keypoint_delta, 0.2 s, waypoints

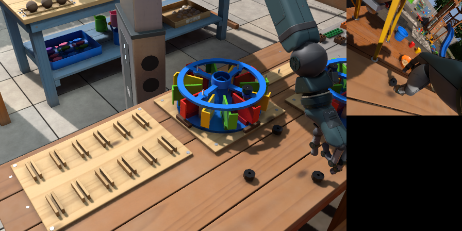R 350 619 589, 0 100 1, 40 1 -91, 29, tips 15 16 124, 15 77 125, 7 43 74. Base. Camera 680, 0 64 77, 100 0 0

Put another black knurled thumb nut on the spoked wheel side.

R500518501502500495498499503t500500500i500500500m500500500 B500500500
